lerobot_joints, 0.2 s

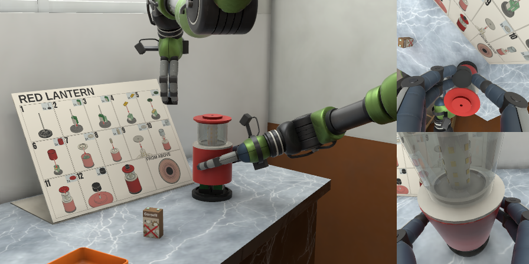R joints 7 -5 70 85 -57 -4, 567 -144 749, 90 19 -39, 21 -98 -1, 88, tips 0 -52 145, 12 53 147, -12 52 147. L joints -26 37 63 13 -69 157, 652 -77 905, -8 9 -99, 67 -74 -12, 22, tips 0 21 145, 12 -18 146, -12 -19 146. Torso joints 647. Base. Camera -336 787 1095, 70 -68 -21, -69 -72 0
{"right_j1.pos": 6.8, "right_j2.pos": -5.0, "right_j3.pos": 70.4, "right_j4.pos": 85.3, "right_j5.pos": -57.3, "right_j6.pos": -3.5, "right_grip.pos": 70, "right_thumb_x.pos": 0.0, "right_thumb_y.pos": -52.3, "right_thumb_z.pos": 145.4, "right_index_x.pos": 11.5, "right_index_y.pos": 52.6, "right_index_z.pos": 146.6, "right_middle_x.pos": -11.5, "right_middle_y.pos": 52.5, "right_middle_z.pos": 146.6, "left_j1.pos": -26.0, "left_j2.pos": 37.5, "left_j3.pos": 62.6, "left_j4.pos": 12.6, "left_j5.pos": -69.2, "left_j6.pos": 156.9, "left_grip.pos": 17, "left_thumb_x.pos": 0.0, "left_thumb_y.pos": 20.9, "left_thumb_z.pos": 144.8, "left_index_x.pos": 11.5, "left_index_y.pos": -17.7, "left_index_z.pos": 146.1, "left_middle_x.pos": -11.5, "left_middle_y.pos": -18.7, "left_middle_z.pos": 146.0, "t1.pos": 646.7, "forward.pos": 0.0, "left.pos": 0.0, "turn_left.pos": 0.0}

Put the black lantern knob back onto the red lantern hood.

{"right_j1.pos": 6.8, "right_j2.pos": -4.9, "right_j3.pos": 70.0, "right_j4.pos": 85.5, "right_j5.pos": -57.3, "right_j6.pos": -3.9, "right_grip.pos": 58, "right_thumb_x.pos": 0.0, "right_thumb_y.pos": -18.6, "right_thumb_z.pos": 141.5, "right_index_x.pos": 11.5, "right_index_y.pos": 23.8, "right_index_z.pos": 145.1, "right_middle_x.pos": -11.5, "right_middle_y.pos": 23.7, "right_middle_z.pos": 145.2, "left_j1.pos": -26.0, "left_j2.pos": 37.5, "left_j3.pos": 62.6, "left_j4.pos": 12.6, "left_j5.pos": -69.2, "left_j6.pos": 156.9, "left_grip.pos": 6, "left_thumb_x.pos": 0.0, "left_thumb_y.pos": 6.3, "left_thumb_z.pos": 139.8, "left_index_x.pos": 11.5, "left_index_y.pos": -4.6, "left_index_z.pos": 141.1, "left_middle_x.pos": -11.5, "left_middle_y.pos": -6.1, "left_middle_z.pos": 141.4, "t1.pos": 646.8, "forward.pos": 0.1, "left.pos": -0.2, "turn_left.pos": 0.0}
